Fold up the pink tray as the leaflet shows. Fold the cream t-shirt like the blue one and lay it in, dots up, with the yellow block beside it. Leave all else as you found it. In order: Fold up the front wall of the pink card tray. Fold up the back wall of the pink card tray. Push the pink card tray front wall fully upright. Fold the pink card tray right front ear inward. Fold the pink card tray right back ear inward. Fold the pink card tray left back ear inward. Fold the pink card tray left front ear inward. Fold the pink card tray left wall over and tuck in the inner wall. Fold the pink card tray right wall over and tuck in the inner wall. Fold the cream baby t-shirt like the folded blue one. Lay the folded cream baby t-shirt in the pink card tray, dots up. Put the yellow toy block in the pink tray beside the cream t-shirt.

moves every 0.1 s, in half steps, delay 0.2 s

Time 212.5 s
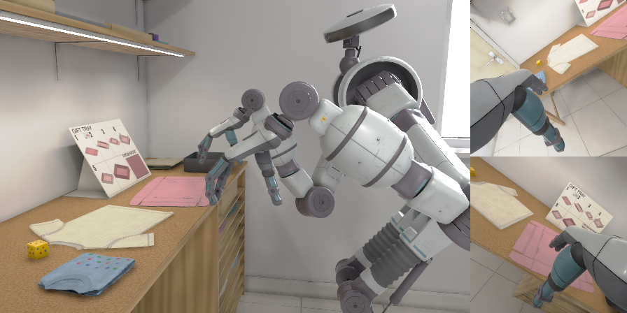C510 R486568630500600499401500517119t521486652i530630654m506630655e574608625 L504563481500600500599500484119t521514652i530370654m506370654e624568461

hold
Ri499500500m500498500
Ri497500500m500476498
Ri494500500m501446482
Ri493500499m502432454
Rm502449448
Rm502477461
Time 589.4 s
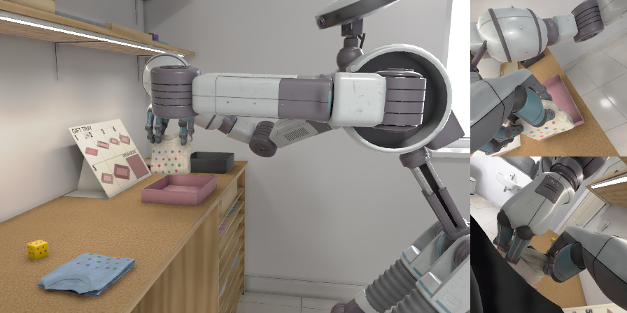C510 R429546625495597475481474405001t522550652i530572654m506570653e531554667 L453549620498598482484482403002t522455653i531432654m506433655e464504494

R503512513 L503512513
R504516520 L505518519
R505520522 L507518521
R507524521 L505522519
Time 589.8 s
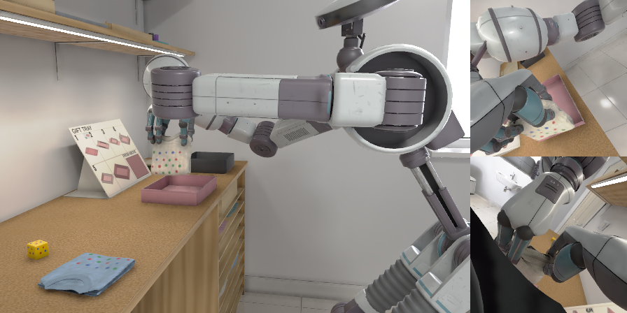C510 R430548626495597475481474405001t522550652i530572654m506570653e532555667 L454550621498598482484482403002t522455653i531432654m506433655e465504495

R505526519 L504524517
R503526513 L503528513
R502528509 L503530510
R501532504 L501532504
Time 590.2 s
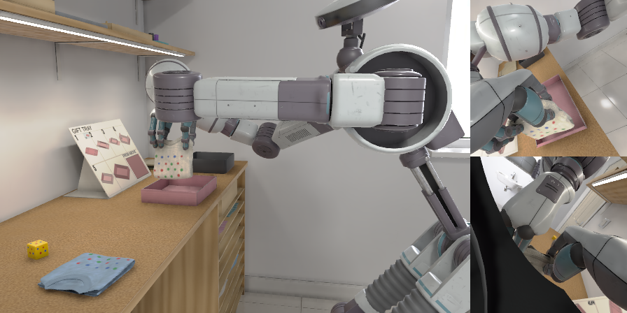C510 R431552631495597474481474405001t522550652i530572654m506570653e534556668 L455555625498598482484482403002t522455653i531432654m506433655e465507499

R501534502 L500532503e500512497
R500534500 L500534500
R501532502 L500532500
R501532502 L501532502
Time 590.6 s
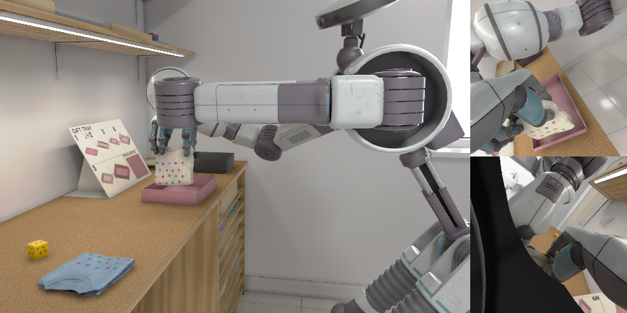C510 R431559632495597474481474405001t522550652i530572654m506570653e536559668 L455561626498598482484482403002t522455653i531432654m506433655e466510500

R501532504 L501532504
R501532507 L502532506
R503530510 L503530510
R504528515 L504528515501500502500
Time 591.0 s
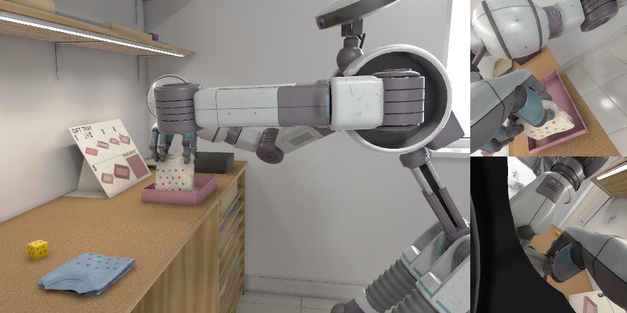C510 R431566632495597474481474405001t522550652i530572654m506570653e538562668 L455569627498598482484482403002t522455653i531432654m506433655e466515501

R505526519 L504528517e504510515
R505526522 L505528519e504506517
R507528521 L507526521
R507528521 L505526522
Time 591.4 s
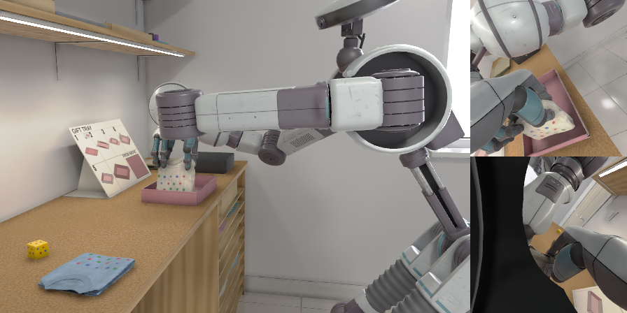C510 R432572635495596474481474405001t522550652i530572654m506570653e540563668 L456574629497598482484482403002t522455653i531432654m506433655e466517503

R504526520 L504526520
R504526520 L505528519
R505528519 L505528519
R505528519e511498507 L504528517
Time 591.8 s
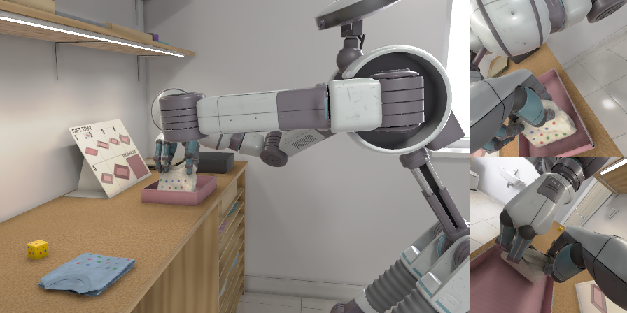C510 R433577639495596474481474405001t522550652i530572654m506570653e542565668 L457580634497598482484482403002t522455653i531432654m506433655e468520507

R506528516 L506528516
R503528513 L504528515
R503528510 L502526512
R502524509 L502522509
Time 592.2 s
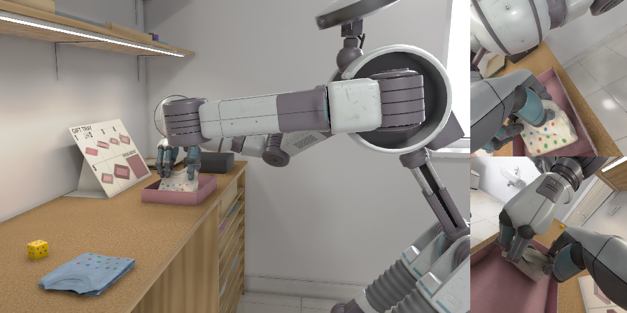C510 R434584644495596474481474405001t522550652i530572654m506570653e544566669 L458587638497598482484482403002t522455653i531432654m506433655e470524512

R502518509 L502520509
R501510504
L501504502
R500500500
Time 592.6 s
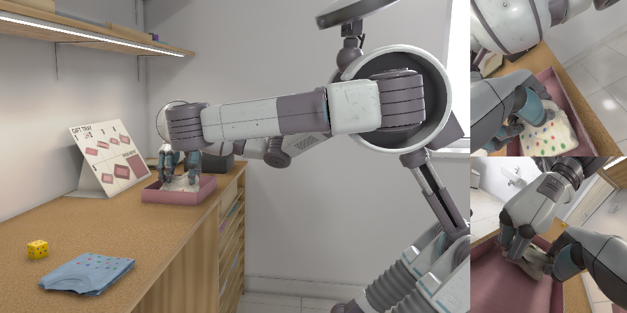C510 R434589645495596474481474405001t522550652i530572654m506570653e545567669 L458591640497598482484482403002t522455653i531432654m506433655e471526514

hold
hold
hold
hold
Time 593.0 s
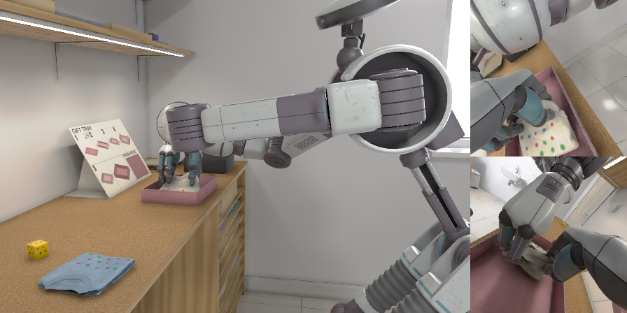C510 R434589646495596474481474405001t522550652i530572654m506570653e545567669 L458591640497598483484482403002t522455653i531432654m506433655e471526514

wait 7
R501500504 L501500504
R503500510 L503500510
R504500517 L504500517
R505500522 L505500522e508496522
R506498523 L505500522e508492522
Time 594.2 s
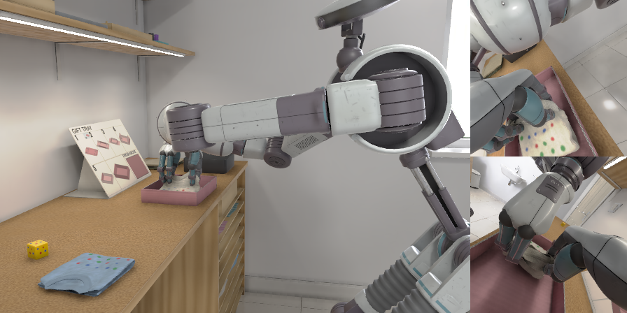C510 R434589647495596474481474405001t522550652i530572654m506570653e545566670 L459591642497598483484482403002t522455653i531432654m506433655e471527516

R506498523 L505498522
R505500522 L505500522
R505502522503500500500 L505502522
R506502523 L506504523
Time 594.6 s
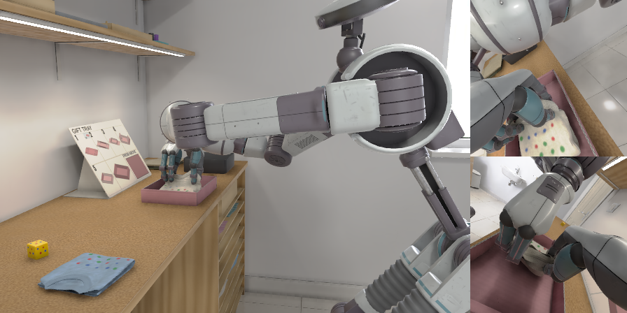C510 R436589652495596474481473406001t522550652i530572654m506570653e546565671 L460591647497598482484482403002t522455653i531432654m506433655e473526521

R506504523 L506504523
R505506522 L505504522
R504506520 L507504521
R504504517 L504504517
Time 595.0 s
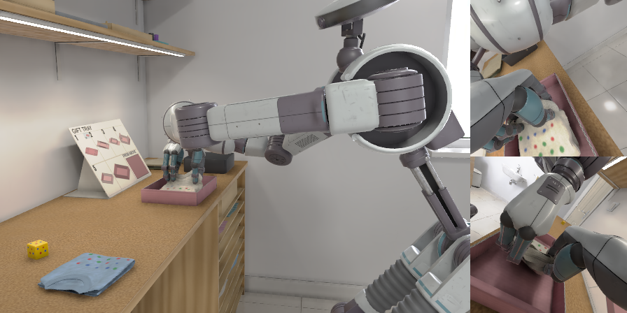C510 R437589656495597475481474405001t522550652i530572654m506570653e546564671 L461592651497598482484482403002t522455653i531432654m506433655e475526524

R503502513 L503502513
hold
hold
R500500500 L500500500
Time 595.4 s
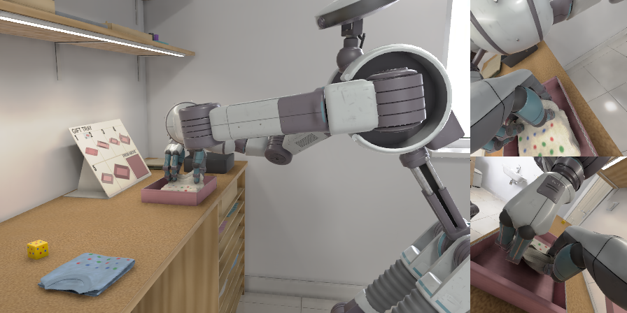C510 R437590660495597475481474405001t522550652i530572654m506570653e547563672 L462593654497598482484482403002t522455653i531432654m506433655e477527529

hold
Lt503471489
Rt501517493i499487495m500496498 Lt502478493i498513495m500506497
R501500502t500503499i499495499m500501500 L501500502t500490497i499504498m500500498
R500498503t499491501i500504500m500506501 Lt500503500i499494500m500493500
R501498504t499492501i500502500m500503501 L501498504t500499500i500498500m500497500
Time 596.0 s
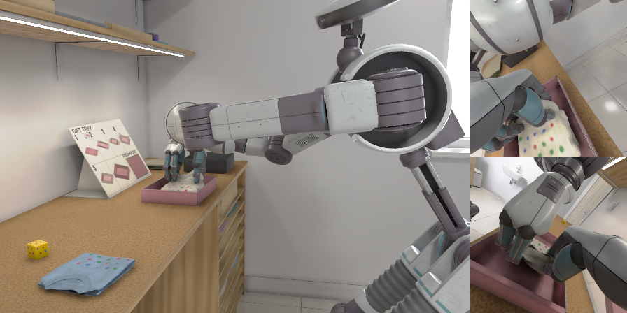C510 R437590660495597475481475405001t522549652i530572654m506570653e547563672 L462593654497598482484482403003t522455653i530432654m506433655e477527529

Rt499489502i500506501m500506501 Lt500504500i500495500m500495500
Rt500494501i500503501m500502501 Lm500497500
R500500503t500495500i500505500m500505500 L500500503t500507500i500493500m500494500
R501498504t501500500i500501500m500501500 L500498503t500503500i500498500m500499500
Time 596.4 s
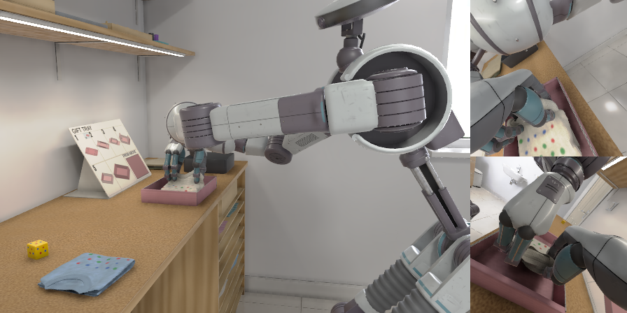C510 R437590660495597475481475405016t521540653i530576655m506576655e547563672 L462592655497598482484482403010t521457653i530427654m505427655e477527529

Rt500497500i500503500m500504500 L503498503t500504500i500497500m500497500
R501500504t500499500i500501500m500501500 Lt500501500
Rt500495500i500505500m500505500 L501500504t500505500i500495500m500495500
R500500503t500499500i500501500m500501500 Lt500501500i500498500m500498500
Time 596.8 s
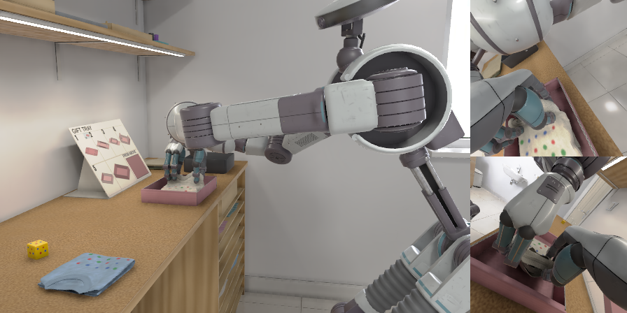C510 R438590661495597475481475405021t521537653i530579655m506579655e547563672 L462592655497598482484482403018t521461653i530423654m506423655e478527530

R500498503t500496500i500504500m500504500 L500500503t500504500i500496500m500496500
R501496504t500494500i500505500m500506500 L501496502t500506500i500494500m500494500
R501484504t500491500i500509500m500509500 L503482503t500510500i500491500m500490500
R501468504 L503470503i500492500e497480503
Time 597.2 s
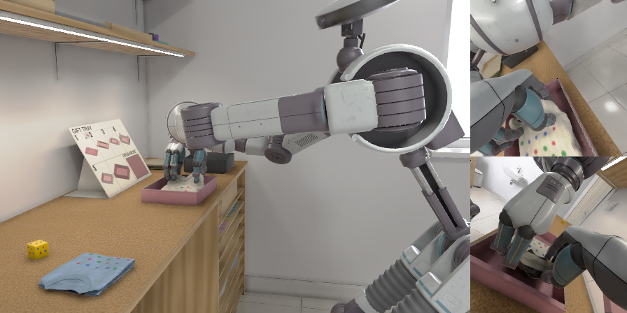C510 R438589662495597475481474405029t521533653i530583655m506583655e546562672 L462592656497598482484482403026t521465653i530419654m505419655e478527530

R501458507500504500500 L501460502503496500500e491472492
R499456508502510499500 L503458497504494499500
R495456509506516498500 L505456491507488499500
R494456508506520498500 L504458486512484498500
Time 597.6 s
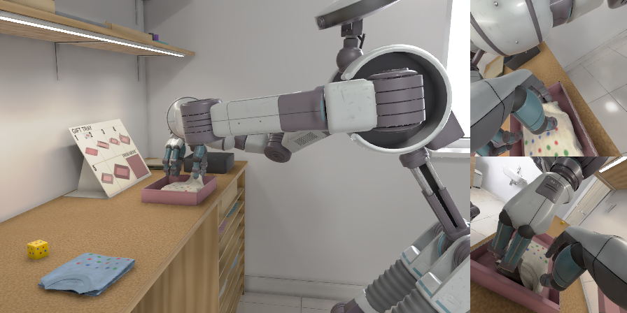C510 R438583663495597475479475406045t521525653i530591655m506591655e547560674 L462586656497599484486483402044t521474653i530410654m505410655e476522529

R494460508506522498500 L503462482512482498500
R495464509506524498500 L505464481512482498500
R495466509507524496500 L506466482513482500500e478480451
R494468508506522498500 L506468482513482500500
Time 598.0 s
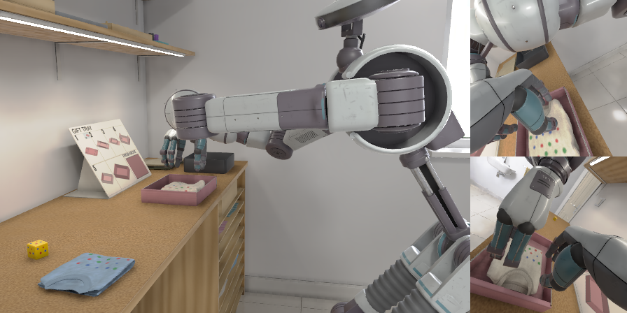C510 R436574665493598481465480409045t521525653i530591655m506591655e550558677 L463577654499600491497490401044t521474653i530409654m505410655e472519519

R495472507504518499500e514484514 L504472483510486500500
R497478505504514499500 L503476487507490496500
R498486504 L502486493503494497500
hold
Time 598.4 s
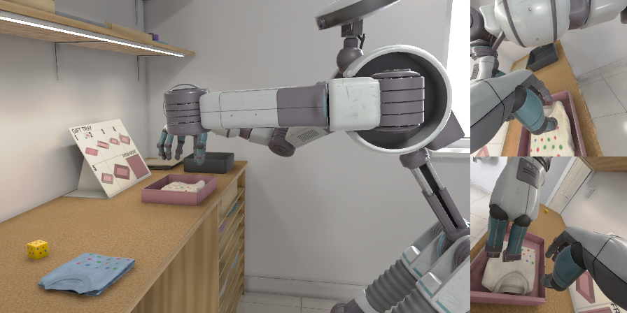C510 R436569667493599485452484414045t521525653i530591655m506591655e552556679 L464571651499600498508498400044t521474653i530409654m505410655e469516512

hold
hold
R507496505500504500500 L488496476500496500500t500502500i500499500m500499500
R515492509500508500500 L476490452500492500500t500505500i500496500m500495500
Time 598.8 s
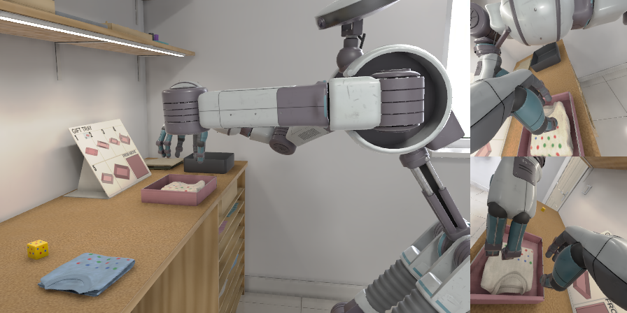C510 R435567667492599487449485415045t521525653i530591655m506591655e552554680 L465569650500600500510500401044t521474653i530409654m505410655e468515510

R522488511500512500500 L468486433500486500500t500508500i500493500m500492500
R525488511500514500500 L467486429500482500500e483480429
R525488515500516500500 L463486424500480500500i500496500e483478423
R525488515500516500500 L462486420500480500500e486482421
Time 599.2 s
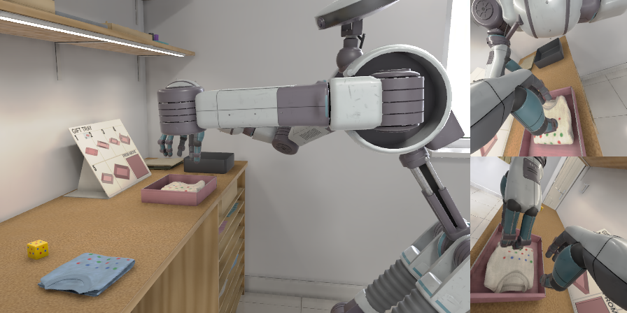C510 R438565669492599487444485419045t521525653i530591655m506591655e559554683 L460567640500600500518500402055t521480653i530404654m505404655e465513498

R527488514500516500500 L461488418499480498500e489486421
R528484516500516500500 L460486416499480498500
R528488516500516500500 L459490415497480500500
R527486517500516500500 L456490417498482501500
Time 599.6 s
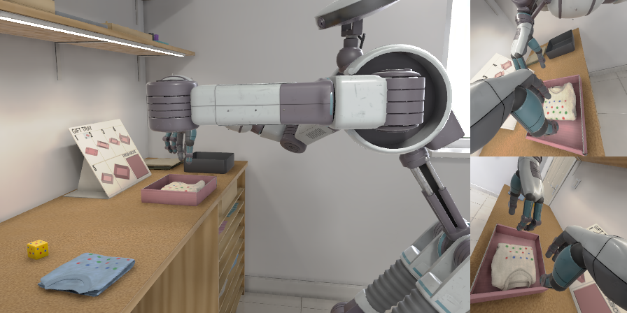C510 R443563672490599489436485425045t521525653i530591655m506591655e565553686 L453565625500600500530500405060t521482653i530402654m505401655e463511485

R528486516500516500500 L454496419500482500500e502492426
R528486516500516500500 L453500417500484500500e503492425
R530488511500516500500 L453502417499484498500e506494428
R532490510500516500500 L453506417499484498500e508500428
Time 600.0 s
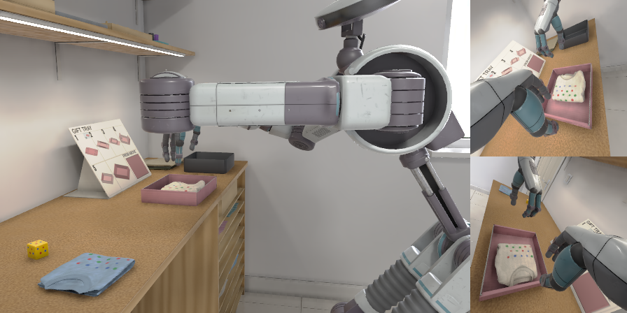C510 R450560676489599490426485434045t521525653i530591655m506591655e578550690 L443563606500600500545500411060t521482653i530402654m505401655e463509465

R533488509500516500500 L450502420500484500500
R537492504499516498500 L451504418498484501500
R538496500499516498500 L452504420497484500500
R540496498500516500500 L452504420499484498500e515498436
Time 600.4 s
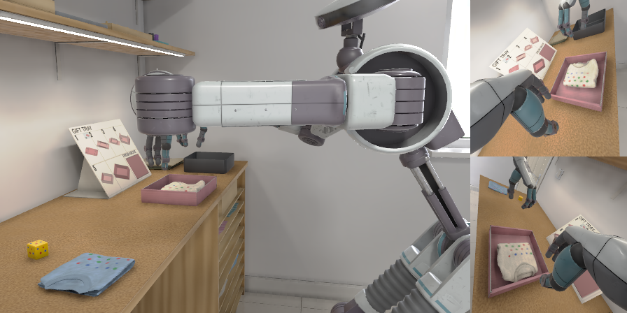C510 R455558679488599492420485443045t521525653i530591655m506591655e586547692 L434564590500600501553500415060t521482653i530402654m505401655e465509454

R542496497500516500500 L451506418500484500500e516496438
R542494494500516500500 L451504418498484501500e517498442
R541494493500516500500 L451502418498484501500e518500444
R539494494500516500500 L450504420500484500500e520500445
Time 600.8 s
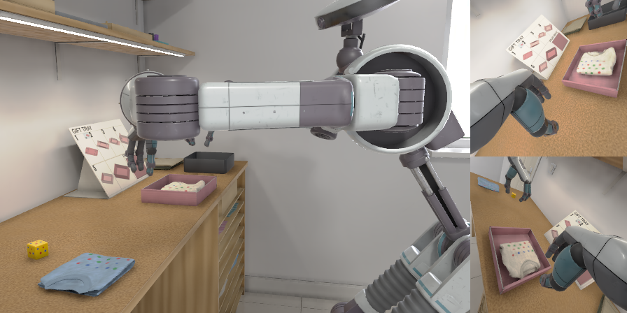C510 R464557679487599493413485453045t521525653i530591655m506591655e599541695 L424565573500600500563500422060t521482653i530402654m505401655e468510440

R539498494499516498500 L451506418500484500500e519500451
R540496495499516498500 L450504420500484500500e520500452
R540496495500516500500 L451506418499484498500e520502455
R540494495500516500500 L451506418497484500500e520502458
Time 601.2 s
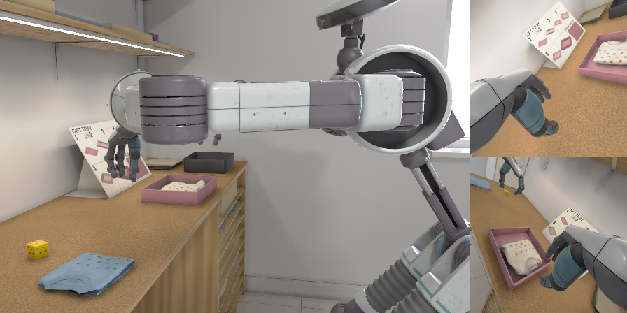C510 R474556678486599495407485465045t521525653i530591655m506591655e612542694 L413565554500600500573500431060t521482653i530402654m505401655e473510426

R540496495500516500500 L451506418498484501500e521502457
R542496497500516497500 L450506420500484500500e521500459
R543496496500516497500 L450508420500484500500e519502464
R540494495502516499500 L452512423498486501500e519504466
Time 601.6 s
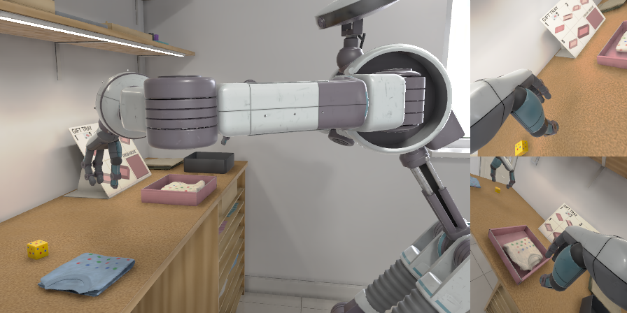C510 R482555677485599496404484477045t521525653i530591655m506591655e619551690 L403567536500600500580500440060t521482653i530402654m505401655e478510417

R540498495500516500500 L451520424498488501500e519508469
R540496495500516500500 L449522425e517508473
R540496495500516497500 L450528427
R537496495500516497500 L451532431
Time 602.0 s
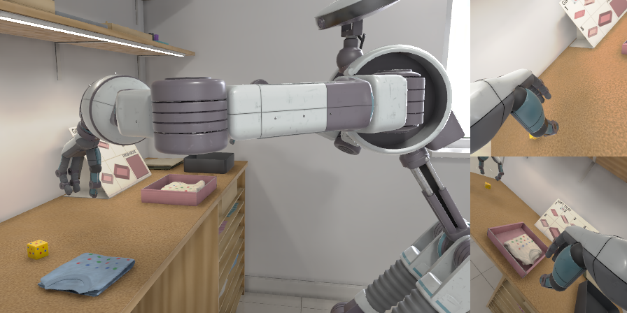C510 R491554677484599498402484489045t521525653i530591655m506591655e625559685 L393570520500600500585500448060t521482653i530402654m505401655e482512411

R537496495499516498500 L454534434
R536496496500514500500 L456534440
R532496497502512499500 L460530445e506510492
R527498498502510499500 L466528453e505504493
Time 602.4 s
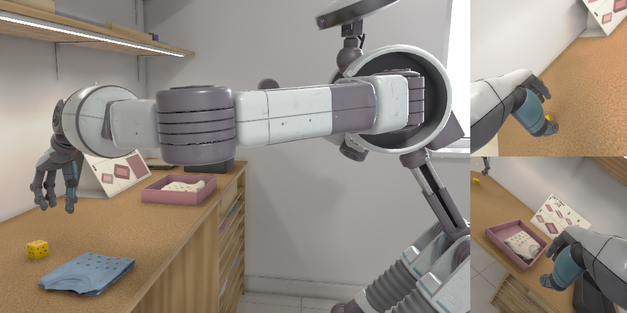C510 R499553676485599499401485500045t521525653i530591655m506591655e628563682 L384576507501600500585499448060t521482653i530402654m505401655e483515409

R516498497 L479516471e502504499
R507500499
hold
R500504500499500498500
